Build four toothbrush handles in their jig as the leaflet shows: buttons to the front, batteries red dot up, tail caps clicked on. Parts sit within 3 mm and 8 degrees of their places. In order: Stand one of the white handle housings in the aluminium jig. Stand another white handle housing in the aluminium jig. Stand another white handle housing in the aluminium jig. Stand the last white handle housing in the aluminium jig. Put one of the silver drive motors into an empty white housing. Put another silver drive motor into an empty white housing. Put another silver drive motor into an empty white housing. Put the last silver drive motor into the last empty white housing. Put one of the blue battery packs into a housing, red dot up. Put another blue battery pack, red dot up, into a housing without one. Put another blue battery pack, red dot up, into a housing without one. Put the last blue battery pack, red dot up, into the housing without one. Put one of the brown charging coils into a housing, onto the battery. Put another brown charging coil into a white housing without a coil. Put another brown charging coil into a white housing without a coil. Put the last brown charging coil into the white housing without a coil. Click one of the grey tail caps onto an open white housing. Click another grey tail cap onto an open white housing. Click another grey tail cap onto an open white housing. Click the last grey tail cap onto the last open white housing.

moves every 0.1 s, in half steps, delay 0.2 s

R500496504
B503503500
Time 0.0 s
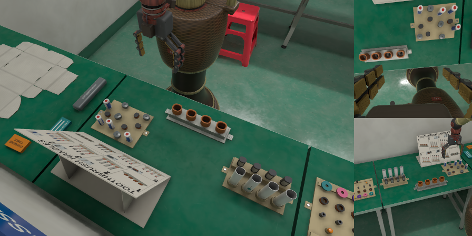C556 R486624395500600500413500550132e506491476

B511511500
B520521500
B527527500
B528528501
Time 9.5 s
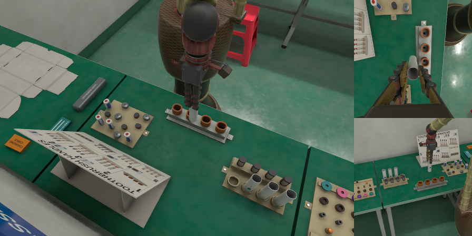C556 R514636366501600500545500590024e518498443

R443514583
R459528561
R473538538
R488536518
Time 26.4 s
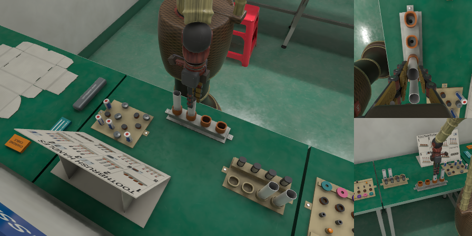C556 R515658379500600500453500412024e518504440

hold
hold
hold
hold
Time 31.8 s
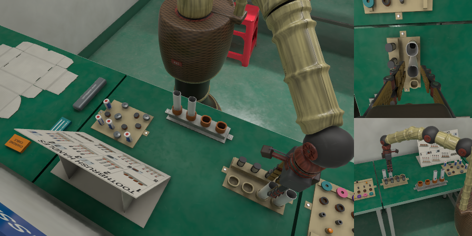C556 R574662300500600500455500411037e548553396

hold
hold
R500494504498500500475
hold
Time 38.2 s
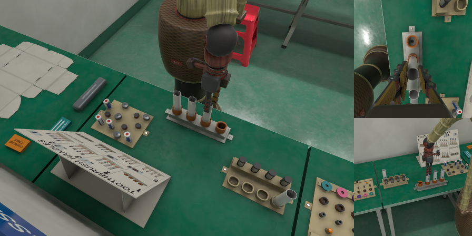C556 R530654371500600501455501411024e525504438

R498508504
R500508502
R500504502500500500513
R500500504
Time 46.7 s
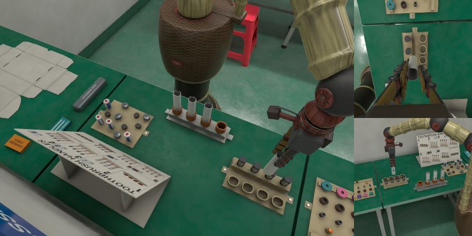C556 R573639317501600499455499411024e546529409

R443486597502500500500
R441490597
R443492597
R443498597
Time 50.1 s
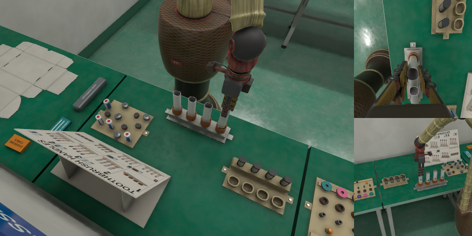C556 R544652364500600501455501411024e531506434

R498508504
R498508504
R498506504
R498506504
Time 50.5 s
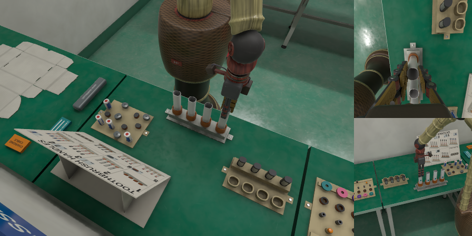C556 R544654364500600501455501411024e532507433

R500508504
R500508504
R500508502
R498506502500500500513
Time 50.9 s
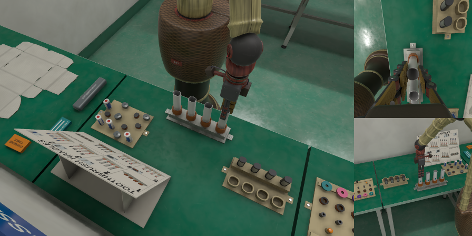C556 R544656364500600501455501411024e532508432

hold
hold
R500496504
hold
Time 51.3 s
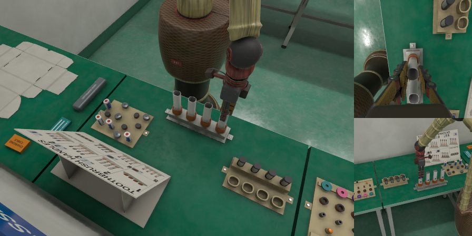C556 R544658364500600501455501411024e532509431

hold
hold
hold
hold
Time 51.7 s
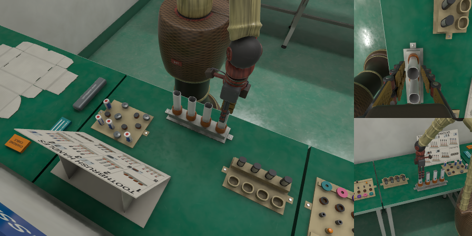C556 R544658364500600501455501411037e532509431

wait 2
R498488502500500500494
R498476502
R500456502
R500442502
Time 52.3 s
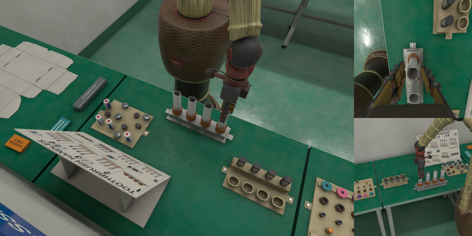C556 R544657364500600501455501411037e532509431

R504438490
R510446476
R519468450
R527490430
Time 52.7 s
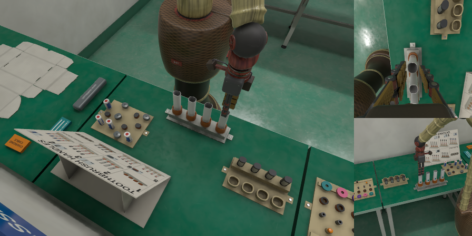C556 R545648364500600500455501411031e531504436

R533514416
R535526411
R535538411
R533546416496500500500
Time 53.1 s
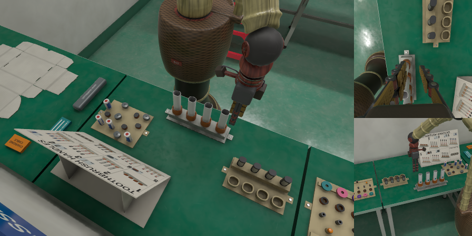C556 R550645350500600501455501411031e534509429

R529554430
R523560444
R512558466
R506552484
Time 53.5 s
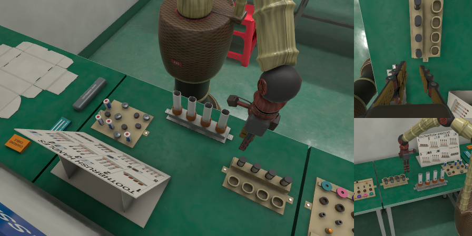C556 R557655333499600502455501411031e538522414

R502536498
R500520502
R498506504
hold
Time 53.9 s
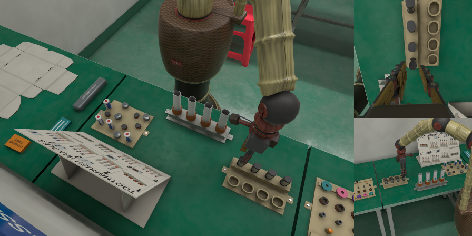C556 R559666327500600501455501411032e540532408

hold
R500496502
hold
R502502502
R502510502
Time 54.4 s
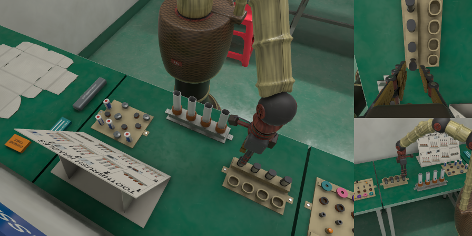C556 R559667327500600500455500411032e540532408

R500518502498500498500
R500522502
R498518502
R500510502
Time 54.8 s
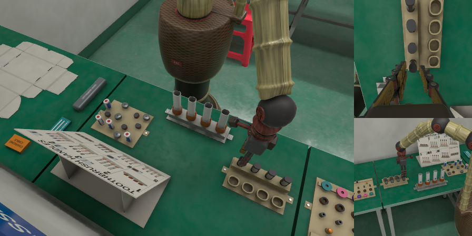C556 R559670327500600500455500411032e541534407

hold
hold
R498496504500500500477
hold
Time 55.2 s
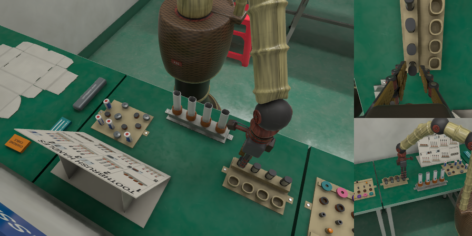C556 R559673327501600500455500411031e541536406

hold
hold
hold
R500496504
hold
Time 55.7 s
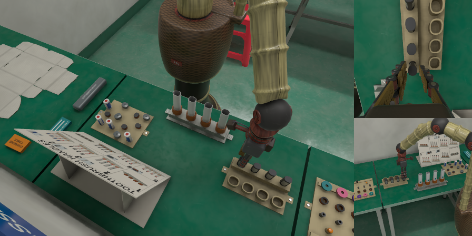C556 R559673327501600500455500411029e541536406

hold
hold
hold
hold
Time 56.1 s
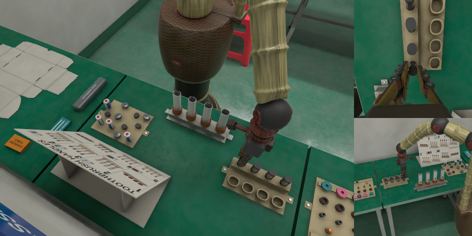C556 R559673327501600500455500411020e541536406

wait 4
R498496504
hold
hold
hold
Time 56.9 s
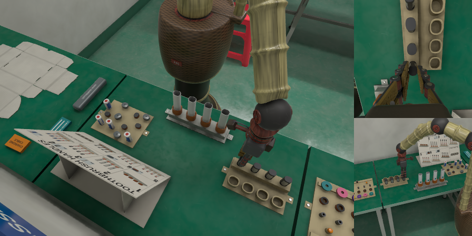C556 R559673327501600500455500411019e541536406

R500486504
R500474504
R500450502
R496432504
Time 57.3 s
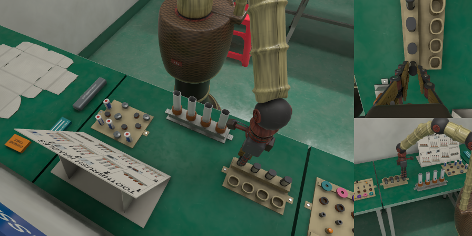C556 R559672327501600500455500411019e541535406

R486418516
R470414534
R453418549
R441424561
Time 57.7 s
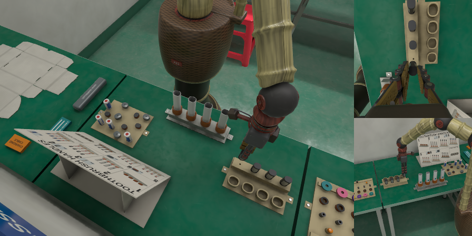C556 R557659329501600499455500411019e539527411

R433436569502498502500
R431442571
R429448575
R427452577
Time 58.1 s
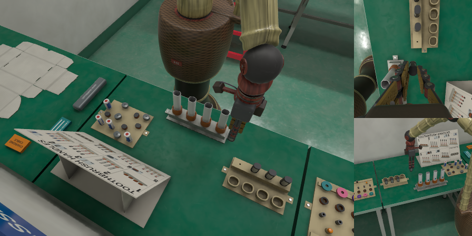C556 R545645341501600499455499410019e532513423

R425456579
R423458579
R423460579
R423464579
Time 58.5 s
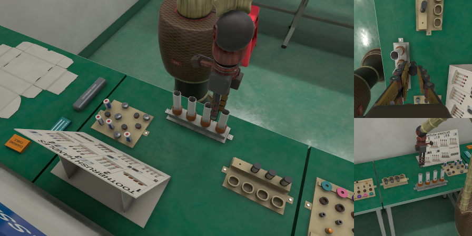C556 R530636356501600499456499410019e525502437

R423468581
R423472581
R427482577
R433494571
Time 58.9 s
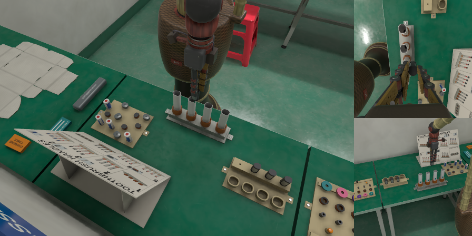C556 R515629372501600499456499410019e519494452

R445512557
R459528541
R478542524
R492548510
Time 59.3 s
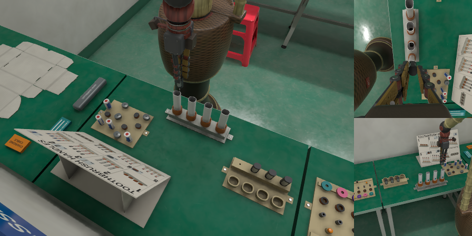C556 R502630385500600499455499410019e515490462

R498538504498500500500
R500524504
hold
R500498504
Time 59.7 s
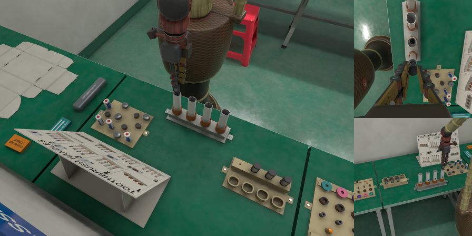C556 R501639386500600500456500410019e513493457

hold
hold
hold
hold
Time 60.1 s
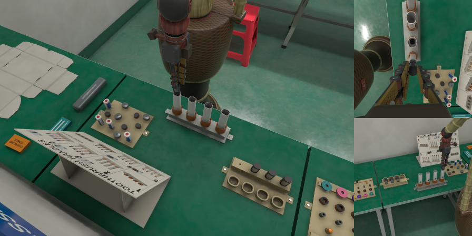C556 R501639387500600499456499410019e513493457

R498498504
R498502504
R498506504
R500506502
R500506502
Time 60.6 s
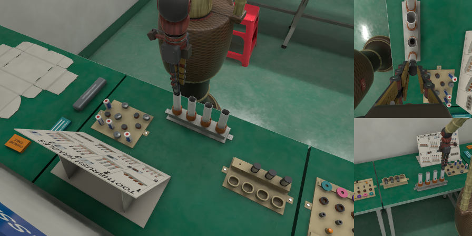C556 R500640387500600499456499410019e513493457

R500506504
R498508504
R498508504
R500508502
